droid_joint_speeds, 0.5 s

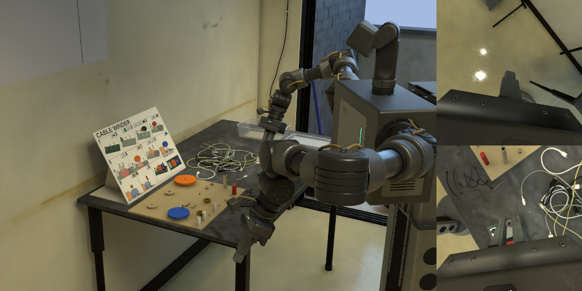R joints 70 114 -94 102 -49 21 -133, 247 -653 138, 35 25 -90, 58 -81 0, 13. L joints 104 47 -105 129 -76 -20 -9, 507 291 202, 42 0 -91, 0 -100 0, 0. Torso joints 711. Base. Camera 699 1454 925, -11 -93 -34, -99 12 0

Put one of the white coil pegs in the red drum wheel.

[-0.31, -0.02, -0.26, -0.69, 0.14, 0.64, -0.86, 1.00, 0.00, 0.00, 0.00, 0.00, 0.00, 0.00, 0.00, 1.00, -0.001, 0.000, 0.000, 0.000]
